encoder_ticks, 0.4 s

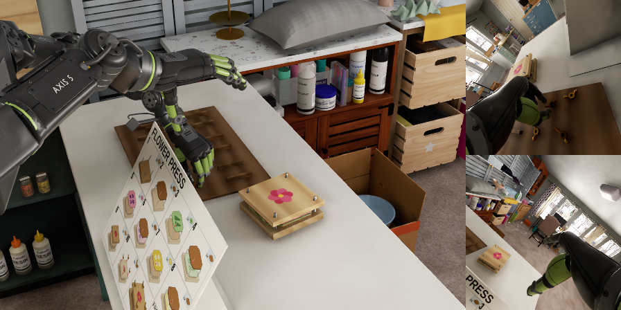R joints 139 58 -114 129 74 -44 56, 451 -118 417, 36 21 -91, 78 46 42, 96, tips 15 -12 123, 21 106 124, 4 107 125, -13 107 122, -28 105 102. L joints 31 63 -54 109 73 -38 -17, 430 218 32, 7 -8 -99, -63 77 -11, 6, tips 15 -32 124, 15 -61 125, 6 -44 74, -10 -40 66, -21 -39 59. Torso joints 450. Base. Camera 410 -984 870, 8 84 -54, 99 -12 -4
3628,2712,753,3514,2886,1553,2682,96,15,-12,123,21,106,124,4,107,125,-13,107,122,-28,105,102,2397,2765,1432,3285,2877,1621,1855,6,15,-32,124,15,-61,125,6,-44,74,-10,-40,66,-21,-39,59,450,0,0,2048

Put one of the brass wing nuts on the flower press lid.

3628,2712,754,3514,2886,1553,2682,96,14,-12,123,21,106,124,4,106,125,-13,107,122,-29,105,102,2392,2760,1430,3277,2873,1628,1850,6,15,-31,125,15,-62,125,6,-44,75,-10,-40,65,-22,-39,59,450,0,0,2048
